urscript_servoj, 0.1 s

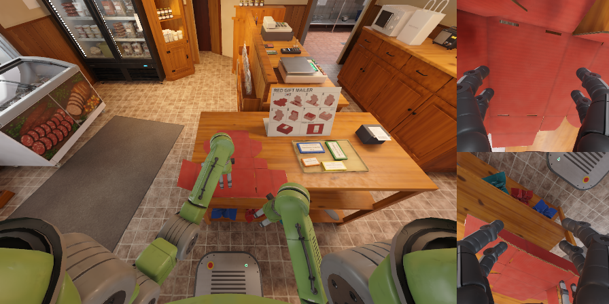R joints -11 -68 68 115 46 -132 -64, 299 -168 963, 19 -1 -98, -51 85 -10, 80, tips 18 -48 147, 18 48 147, -18 48 147, -18 -48 147. L joints -25 -8 54 72 52 -142 -92, 487 21 950, 15 -1 -99, 98 15 14, 120, tips 19 68 147, 18 -68 147, -18 -68 147, -18 68 147. Torso joints 759. Base. Head 0 52. Camera 107 -1 1600, 62 0 -79, 0 -100 0
servoj([-0.1833, -1.1781, 1.1843, 2.0029, 0.7986, -2.2999, -1.1089]) # right
rq_move(94) # right
set_thumb([0.018, -0.048, 0.147]) # right
set_index([0.018, 0.048, 0.147]) # right
set_middle([-0.018, 0.048, 0.147]) # right
set_ring([-0.018, -0.048, 0.147]) # right
servoj([-0.4413, -0.1435, 0.9461, 1.2544, 0.9080, -2.4805, -1.6085]) # left
rq_move(11) # left
set_thumb([0.019, 0.068, 0.147]) # left
set_index([0.018, -0.068, 0.147]) # left
set_middle([-0.018, -0.068, 0.147]) # left
set_ring([-0.018, 0.068, 0.147]) # left
set_torso([0.759])
set_base([0.000, 0.000, 0.0000])
set_head([0.0002, 0.9021])

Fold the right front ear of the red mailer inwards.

servoj([-0.1832, -1.1771, 1.1862, 1.9995, 0.8001, -2.3014, -1.1087]) # right
rq_move(93) # right
set_ring([-0.018, -0.049, 0.146]) # right
servoj([-0.4404, -0.0343, 0.8117, 1.1467, 0.9059, -2.4086, -1.7631]) # left
rq_move(12) # left
set_base([0.000, 0.000, -0.0002])
